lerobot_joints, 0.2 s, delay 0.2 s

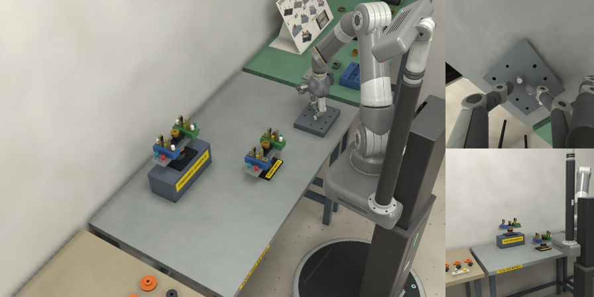R joints 48 26 15 118 -22 43 1, 441 -266 83, 0 1 -100, 79 -61 -1, 23, tips 0 -24 176, 30 122 159, 0 22 178, -30 124 157. Torso joints 783. Base. Camera -394 1237 1494, 49 -53 -69, -77 -64 -6
{"j1.pos": 48.2, "j2.pos": 26.0, "j3.pos": 15.2, "j4.pos": 118.3, "j5.pos": -21.8, "j6.pos": 43.4, "j7.pos": 0.7, "grip.pos": 15, "thumb_x.pos": 0.0, "thumb_y.pos": -24.0, "thumb_z.pos": 175.7, "index_x.pos": 30.3, "index_y.pos": 122.4, "index_z.pos": 159.1, "middle_x.pos": 0.0, "middle_y.pos": 22.0, "middle_z.pos": 177.8, "ring_x.pos": -30.3, "ring_y.pos": 124.4, "ring_z.pos": 157.0, "t1.pos": 783.3, "forward.pos": 0.0, "left.pos": 0.0, "turn_left.pos": 0.0}

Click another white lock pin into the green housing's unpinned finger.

{"j1.pos": 47.8, "j2.pos": 26.7, "j3.pos": 15.0, "j4.pos": 118.4, "j5.pos": -21.9, "j6.pos": 42.4, "j7.pos": 1.4, "grip.pos": 15, "thumb_x.pos": 0.0, "thumb_y.pos": -24.2, "thumb_z.pos": 175.7, "index_x.pos": 30.3, "index_y.pos": 125.1, "index_z.pos": 156.5, "middle_x.pos": 0.0, "middle_y.pos": 22.1, "middle_z.pos": 177.7, "ring_x.pos": -30.3, "ring_y.pos": 124.3, "ring_z.pos": 157.1, "t1.pos": 783.3, "forward.pos": 0.0, "left.pos": 0.0, "turn_left.pos": 0.0}
